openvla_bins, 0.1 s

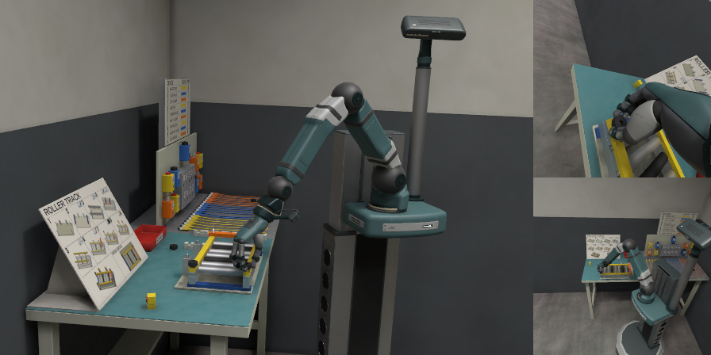R -55 248 1563, -4 98 20, -81 8 -58, 19, tips 15 28 124, 24 60 125, 6 63 126. Base. Camera 628, 4 -98 -19

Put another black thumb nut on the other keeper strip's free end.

128 128 128 128 128 128 63 128 126 128 128 130 128 128 130 128 128 128 128
